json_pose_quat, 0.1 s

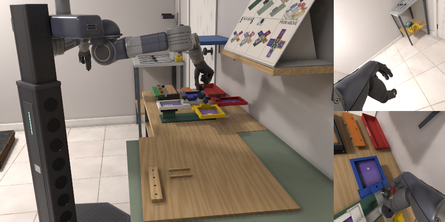R 535 -340 136, -24 -4 -97, 96 -15 -23, 10, tips 15 29 124, 15 64 125, 6 45 63, -10 42 56, -22 42 51. L 467 493 154, -1 0 -100, -58 -82 1, 34, tips 15 -22 124, 24 -71 125, 6 -71 125, -10 -41 66, -21 -39 60. Base. Camera -732 -1259 517, 71 64 -31, 67 -75 -2
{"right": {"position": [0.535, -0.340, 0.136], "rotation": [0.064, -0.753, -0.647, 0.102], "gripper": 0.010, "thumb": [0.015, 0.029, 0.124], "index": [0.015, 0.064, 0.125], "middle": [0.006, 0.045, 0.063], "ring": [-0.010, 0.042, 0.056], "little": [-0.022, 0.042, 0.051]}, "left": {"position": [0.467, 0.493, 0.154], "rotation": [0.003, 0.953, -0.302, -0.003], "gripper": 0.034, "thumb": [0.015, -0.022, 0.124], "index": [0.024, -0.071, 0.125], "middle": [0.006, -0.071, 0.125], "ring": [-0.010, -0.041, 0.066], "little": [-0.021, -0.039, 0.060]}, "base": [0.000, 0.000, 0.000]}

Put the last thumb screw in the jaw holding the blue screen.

{"right": {"position": [0.537, -0.334, 0.136], "rotation": [0.002, -0.720, -0.685, 0.116], "gripper": 0.000, "thumb": [0.016, 0.041, 0.121], "index": [0.017, 0.053, 0.123], "ring": [-0.010, 0.043, 0.056], "little": [-0.021, 0.041, 0.051]}}
